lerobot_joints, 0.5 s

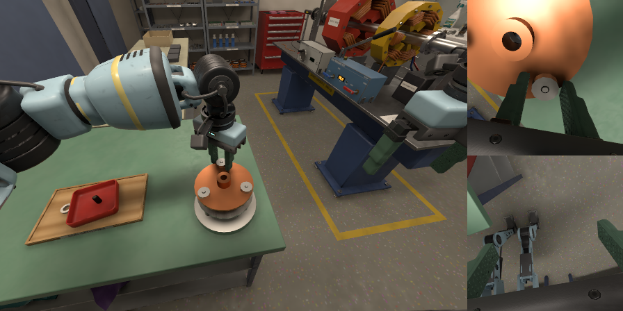R joints 129 64 -73 122 -68 111 -117, 376 -300 232, -1 0 -100, 0 -100 0, 110. L joints 122 14 -90 89 -84 92 -141, 500 19 120, 0 0 -100, 58 82 0, 35. Torso joints 420. Base. Camera 188 -3 451, 71 -2 -70, -3 -100 0
{"right_j1.pos": 128.9, "right_j2.pos": 64.4, "right_j3.pos": -73.5, "right_j4.pos": 122.3, "right_j5.pos": -68.2, "right_j6.pos": 110.7, "right_j7.pos": -117.1, "right_grip.pos": 100, "left_j1.pos": 122.1, "left_j2.pos": 14.4, "left_j3.pos": -89.5, "left_j4.pos": 88.5, "left_j5.pos": -83.5, "left_j6.pos": 92.4, "left_j7.pos": -141.0, "left_grip.pos": 32, "t1.pos": 420.1, "forward.pos": 0.0, "left.pos": 0.0, "turn_left.pos": 0.0}

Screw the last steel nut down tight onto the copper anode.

{"right_j1.pos": 128.9, "right_j2.pos": 64.4, "right_j3.pos": -73.5, "right_j4.pos": 122.3, "right_j5.pos": -68.2, "right_j6.pos": 110.7, "right_j7.pos": -117.1, "right_grip.pos": 100, "left_j1.pos": 124.1, "left_j2.pos": 14.3, "left_j3.pos": -92.2, "left_j4.pos": 88.4, "left_j5.pos": -81.5, "left_j6.pos": 90.4, "left_j7.pos": -78.6, "left_grip.pos": 32, "t1.pos": 420.0, "forward.pos": -0.1, "left.pos": 0.0, "turn_left.pos": 0.0}
